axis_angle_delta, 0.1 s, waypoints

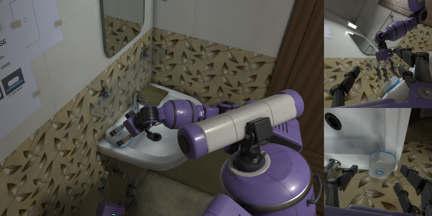R 634 -331 921, 58 -17 -79, 27 96 0, 108. L 521 -94 927, 12 -78 62, -73 -49 -47, 104. Camera 83 570 1960, 29 -71 -64, -91 -42 5

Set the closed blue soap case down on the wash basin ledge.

right position: -3.9 -0.3 3.0; rotation: -0.49 0.65 -0.58 0.2
left position: 0.0 0.0 0.0; rotation: 0.36 -0.90 -0.24 0.5
